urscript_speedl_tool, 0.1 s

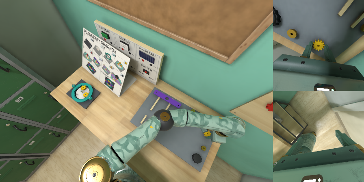R 497 590 -454, 0 100 0, 46 0 -89, 110. L 380 745 94, -1 100 0, 23 0 97, 39. Camera 776, -4 89 45, 100 4 0

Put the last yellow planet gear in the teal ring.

speedl(in_tool([0.000, 0.000, 0.000, 0.00, 0.00, 0.00]), a=5) # right
rq_move(0) # right
speedl(in_tool([0.012, -0.002, -0.132, 0.00, 0.00, 0.00]), a=5) # left
rq_move(198) # left
